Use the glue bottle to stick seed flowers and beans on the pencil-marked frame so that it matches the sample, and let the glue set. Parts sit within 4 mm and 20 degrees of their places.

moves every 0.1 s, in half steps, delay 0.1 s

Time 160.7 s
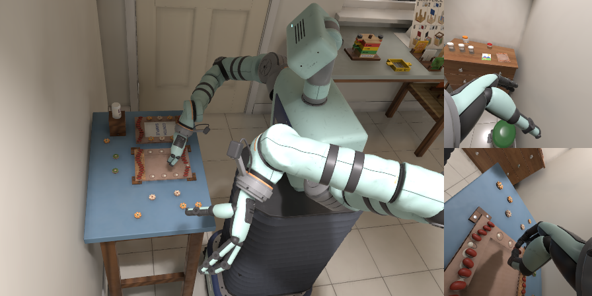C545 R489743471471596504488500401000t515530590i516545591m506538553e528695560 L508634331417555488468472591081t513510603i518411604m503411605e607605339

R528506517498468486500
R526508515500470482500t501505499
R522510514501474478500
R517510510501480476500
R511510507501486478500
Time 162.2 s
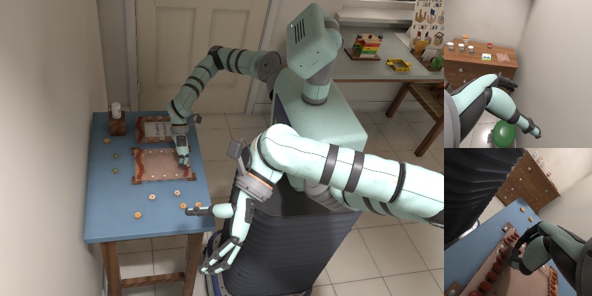C545 R497748475500600500518500402000t516530591i516545591m506538553e522687560 L508634331417555488468472591081t513510603i518411604m503411605e607605339

R502506502
R504512500502498500500
R504518500
R502514500500500500500
R502508500t501504498i501496497
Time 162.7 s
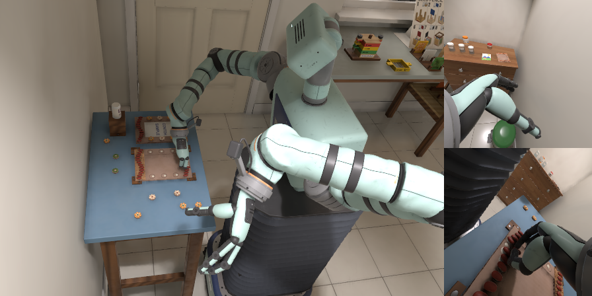C545 R497752475500600500519500402000t516530590i516545591m506538553e522689560 L508634331417555488468472591081t513510603i518411604m503411605e607605339

Rt500501500i500498499
Rt500500501i500501500
R502504502t500499501
Rt500497501i500502500
Rt500496501i500503500
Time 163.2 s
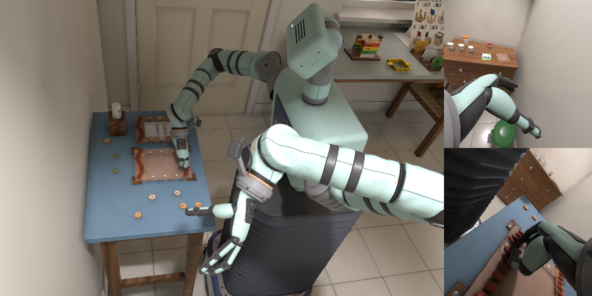C545 R497752475500600500519500402000t516530589i516547591m506538553e523689560 L508634331417555488468472591081t513510603i518411604m503411605e607605339

Rt500493502i499506500m500500501
Rt499493502m500499505
Rt498493503m500500505
Rt498493503m500500505
R500502502t498494503m500500505
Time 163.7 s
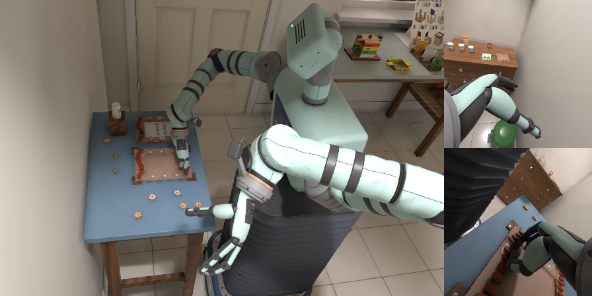C545 R497752475500600500519500402007t515525589i515553592m506537558e523689559 L508634331417555488468472591081t513510603i518411604m503411605e607605339

R492500503
R486500502
R482498498t500500501
R482496498t501504499
R488496497t501505499
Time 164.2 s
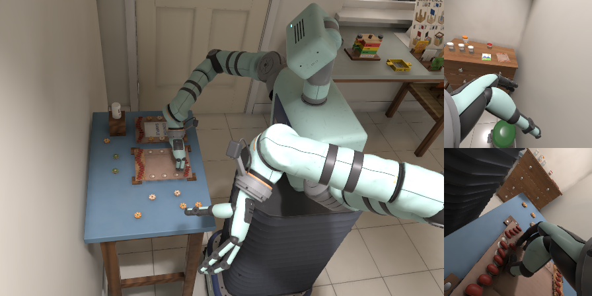C545 R493753475500600500519500402010t514522591i515553592m506537562e521690558 L507634331417555488468472591081t513510603i518411604m503411605e607605339

R494496499
R498496500
Rm499500501
hold
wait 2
R502500500
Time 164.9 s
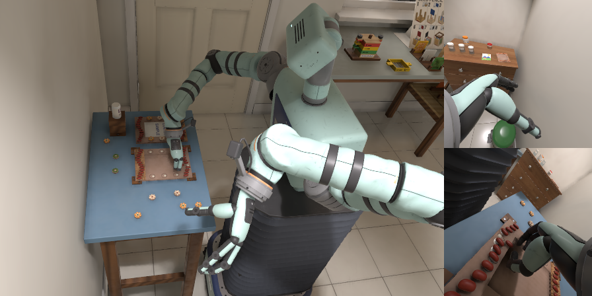C545 R492752474500600500519500402007t515526590i515553592m505537562e521690557 L507634331417555488468472591081t513510603i518411604m503411605e607605339

R502502502t500502500i500497500
Rt500504500i501495500
hold
Rt500503500i500496500
Rt500503500
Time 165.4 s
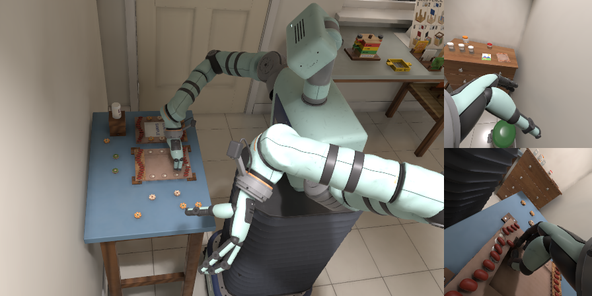C545 R492753475500600500519500402001t515529590i516548592m505537562e521690557 L508634331417555488468472591081t513510603i518411604m503411605e607605339

hold
Rt500500499i501497499
Rt500501500i500499500
Rt500501499i500498499
R508498501t500501500i500501500
R514498502i500501500
R516496502
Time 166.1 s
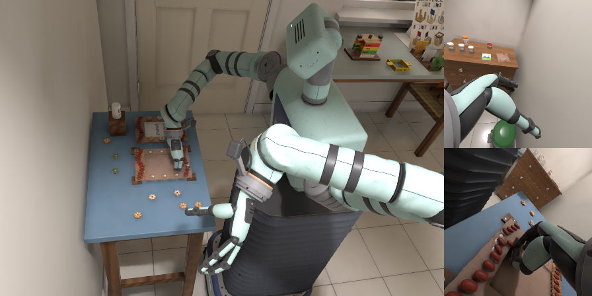C545 R493753475500600500519500402000t515531590i516546591m505537562e521690558 L507634331417555488468472591081t513510603i518411604m503411605e607605339

R516496502
R514498502
R512498503
R512498503
R510498501
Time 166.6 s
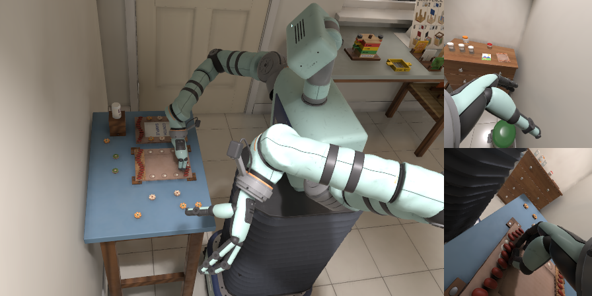C545 R497753475500600500519500402000t515532590i516547592m505537562e523689560 L508634331417555488468472591081t513510603i518411604m503411605e607605339

R500498498
R494498497t500500501
hold
hold
Rt500502500i500497500
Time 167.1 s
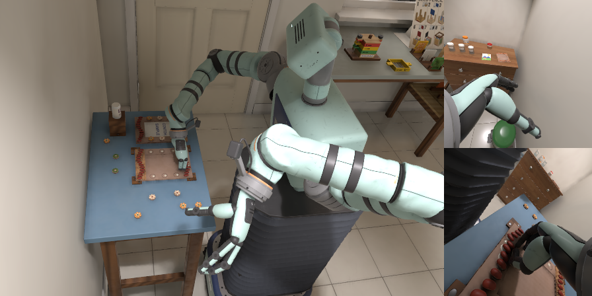C545 R496753475500600500519500402000t514532591i516547592m505537562e522690559 L507634331417555488468472591081t513510603i518411604m503411605e607605339

Rt500505500i500495500
hold
R506498501t500502499i500498499
R510498503t501503498i501497498m500500498
R512498503m500500497
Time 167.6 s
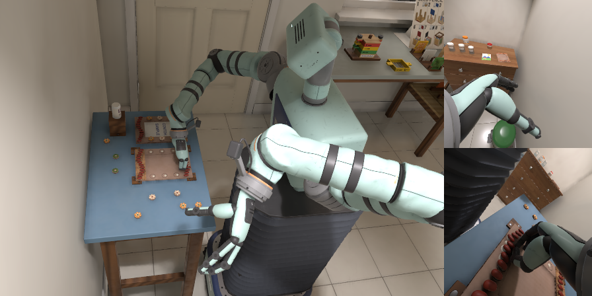C545 R497753475500600500519500402000t514535591i516544592m505537562e523690560 L507634331417555488468472591081t513510603i518411604m503411605e607605339

R508496503
R506498501t501503498i500496498m500500497
Rt502505497i501494497
R500496500t502506497m501500497
R496492500
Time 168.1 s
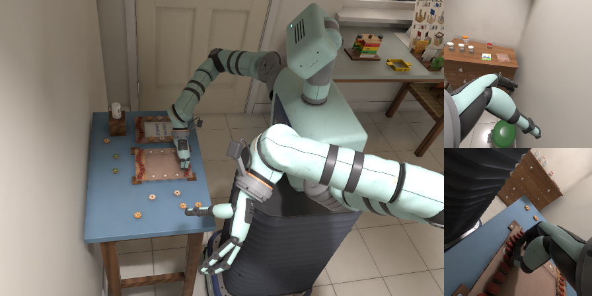C545 R498753475500600500519500402000t514535590i517543592m505537558e523689560 L507634331417555488468472591081t513510603i518411604m503411605e607605339

R496486500m500500497
R498482500t501506497
R500480500m500500498
R500480502t500502499i499498499m500500498
R500484502m500501500
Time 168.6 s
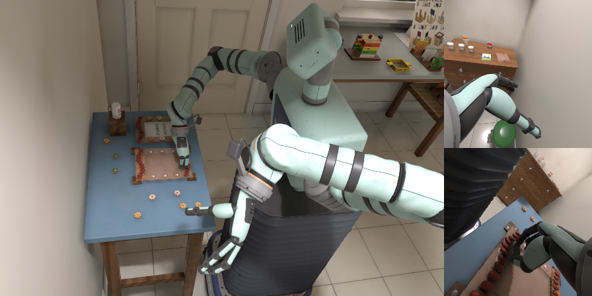C545 R497749475500600500519500402000t515535590i517543592m505537554e522687561 L507634331417555488468472591081t513510603i518411604m503411605e607605339

R502490500m500500501
R502494500i500498499m500500502
Rt501502499m500500502
Rm500500502
Ri501499499
Rt500501499
hold
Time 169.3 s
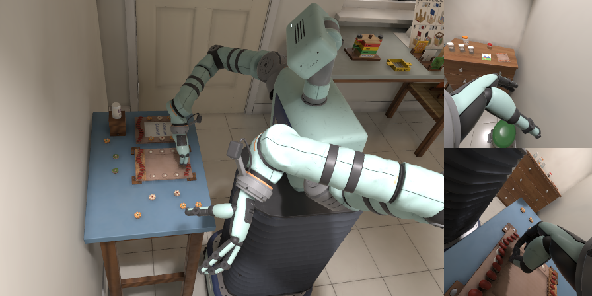C545 R497748475500600500519500402000t515535590i516544592m505537557e522686561 L507634331417555488468472591081t513510603i518411604m503411605e607605339

hold
R506498501500498500500
R512500503500496500500
R521500504500490500500i500498499
R529502505500486500500
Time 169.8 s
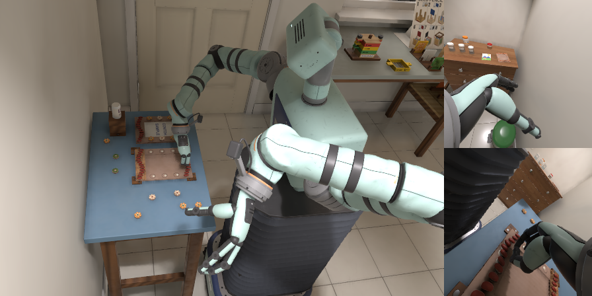C545 R500748476500600500523500403000t514535590i517544592m505537557e523686561 L507634331417555488468472591081t513510603i518411604m503411605e607605339

R533504506500486500500
R531502506500486500500
R525500505500490500500
R517500504500494500500
R508502503t501502499
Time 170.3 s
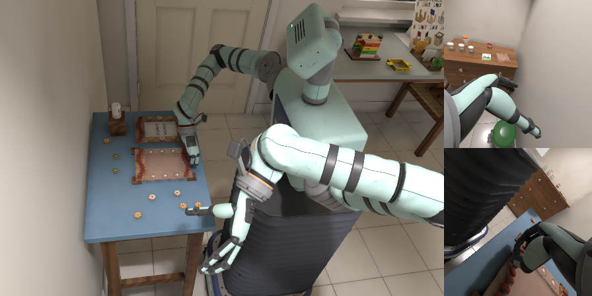C545 R506749477500600500532500405000t514535590i517544592m505537557e524686562 L508634331417555488468472591081t513510603i518411604m503411605e607605339

R502504504
R500508502
R502512500t500502499
R502510500
R500508500
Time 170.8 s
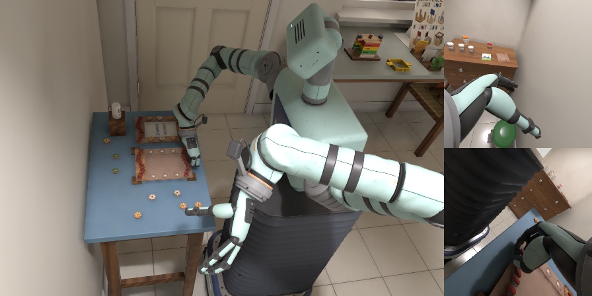C545 R506752478500600500533500406000t515535590i517544592m505537557e525688562 L507634331417555488468472591081t513510603i518411604m503411605e607605339

R494504501
R490498499
R490496497
R492498499
hold
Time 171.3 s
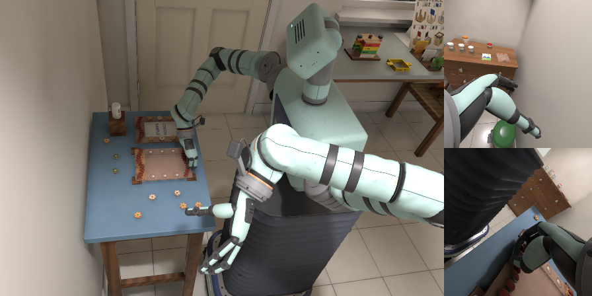C545 R504753477500600500533500406000t514535590i517543591m505537557e524689561 L507634331417555488468472591081t513510603i518411604m503411605e607605339

Rt501503499i500498499
R506494499t501504498i500496498m500500499
R508492499t501505498m500500498
R508486501t501506497i501495497
R504480502i501494497m500500498
